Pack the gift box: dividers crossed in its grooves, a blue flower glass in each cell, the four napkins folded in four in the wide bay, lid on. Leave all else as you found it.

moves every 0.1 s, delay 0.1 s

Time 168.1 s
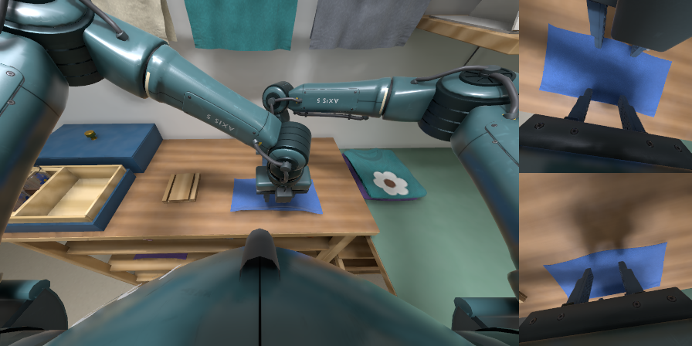C548 R514601333501598479600499502046e577534307 L514601311500598521600500502047e448511304 E500548

R500509497 L500509502
R500510497 L500510503
R500510497 L500510503
R500510497 L500510502
R500507498 L500508501
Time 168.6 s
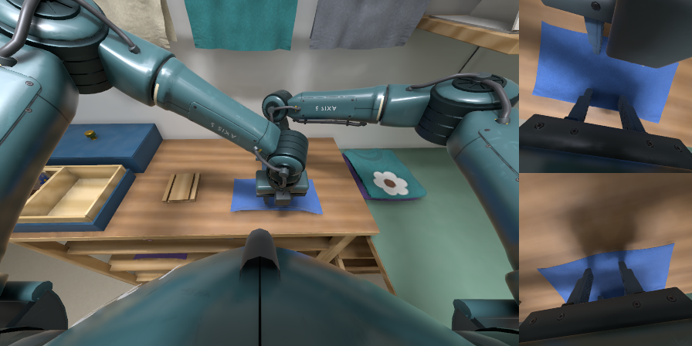C548 R513606331501598479600499502046e577536307 L514606312500598521600500502047e449514304 E500548

R500503499
hold
hold
R500501499 L500500500
R500502499 L500502501
R500503499 L500503501
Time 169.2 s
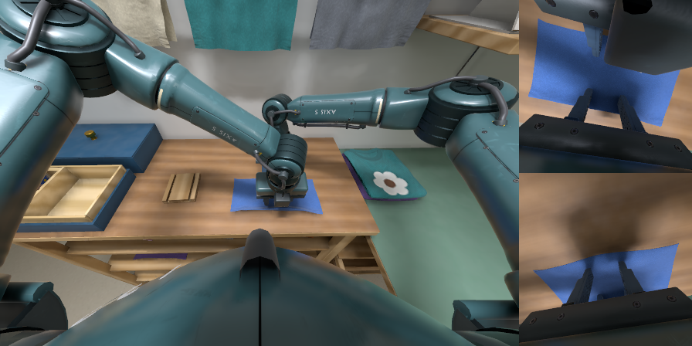C548 R513607331501598479600499502046e577537307 L514607312500598521600500502047e449515305 E500548

R500504500 L500503500
R500504500 L500503500500500500497
R500503499 L500503500500500500496
R500504499 L500503501
L500503501500500500503
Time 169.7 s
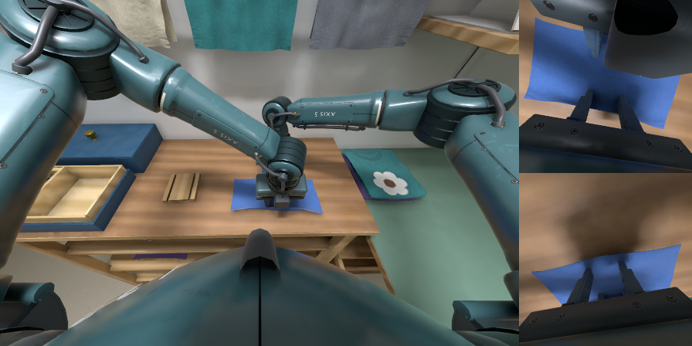C548 R513608331501598479600500502046e577537307 L514609312500598521600500502043e450516305 E500548

hold
L499503501
R500503499
hold
R500503500500500500494 L499503501500500500495
hold
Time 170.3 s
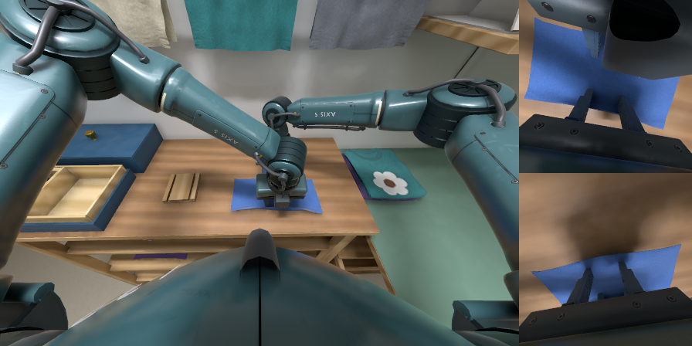C548 R513608331501598479600500502046e577537307 L514609312500598521600500502046e450516305 E500548

hold
hold
R501503499499500500495 L500502500500500500495
hold
L500503500
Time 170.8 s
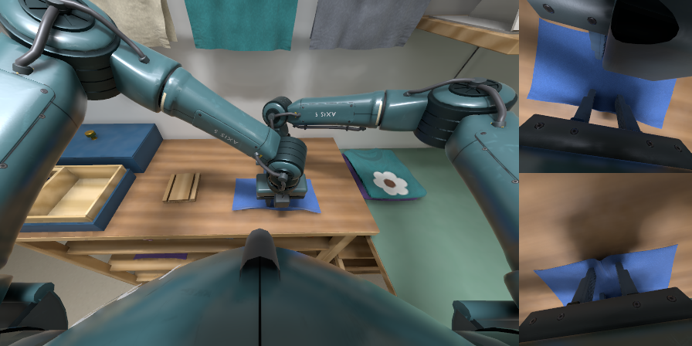C548 R513608331500598479600500502035e577537307 L514609312500598521600500502036e450516305 E500548

R500504500
R500504500500500500496 L499503500500500500495
hold
hold
hold
R501503500499500500494 L500503500499500500495
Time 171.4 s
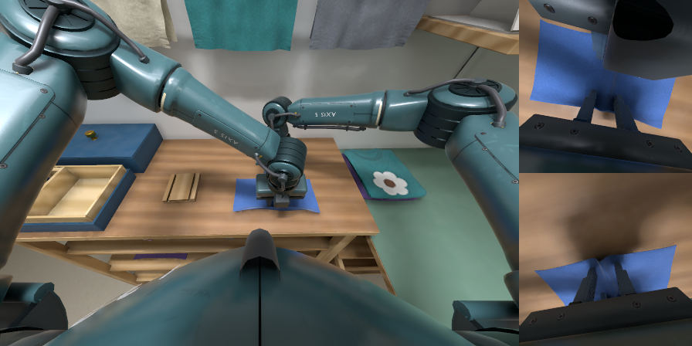C548 R513608331500598480600500502032e577537307 L514609313500598522600500502032e450516305 E500548

hold
hold
hold
R500504500500500500495 L500503500500500500495
hold
hold
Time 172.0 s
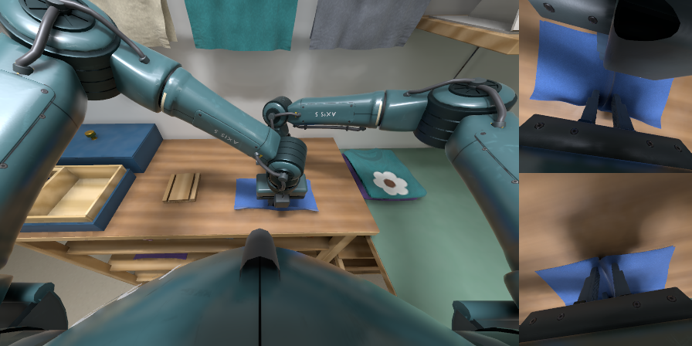C548 R513608331500598479600500502022e577537307 L514609313500598521600500502023e450516305 E500548

hold
R500503500500500500495 L499503500500500500495
hold
hold
hold
R500504499499500500495 L500503501499500500495
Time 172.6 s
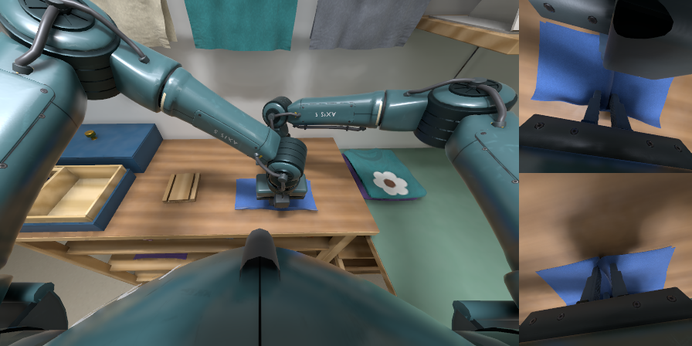C548 R513608331500598480600500502017e577537307 L514609312500598522600500502018e450516305 E500548

hold
hold
R501503500
R501504500500500500496 L499503500500500500496
hold
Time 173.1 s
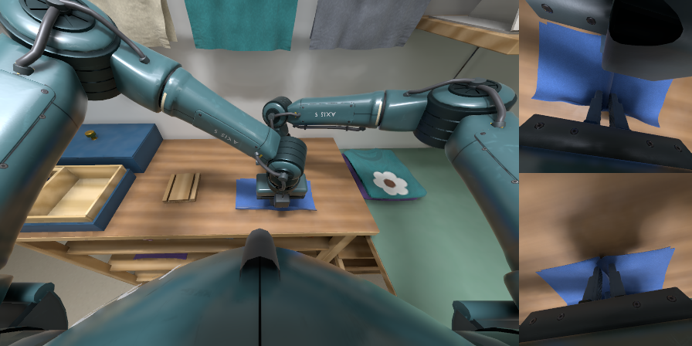C548 R513608331500598479600500502013e577537307 L514609313500598521600500502013e450516306 E500548

hold
R500503500
R500503500499500500497 L500504500500500500497
hold
R500504500500500500504 L499503500500500500504
